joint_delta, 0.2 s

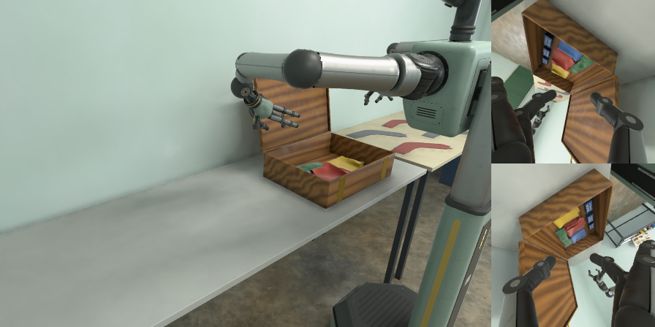R joints 109 66 -117 82 -74 55 -47, 502 -343 307, -12 71 -69, -90 22 38, 53, tips 0 -37 145, 23 100 132, 0 34 147, -23 102 129. L joints 109 73 -113 91 -67 47 -37, 502 348 305, 0 -70 -72, 89 33 -32, 53, tips 0 37 145, 23 -101 130, 0 -34 147, -23 -101 130. Torso joints 804. Base. Camera -362 1212 684, 70 -59 -41, -64 -77 2

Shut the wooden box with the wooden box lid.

R481486510448500544546495t500502500i500502498m500496500r500500501 L493490494459527542564493t500499500i500499499m500501500r500499499 B500500500
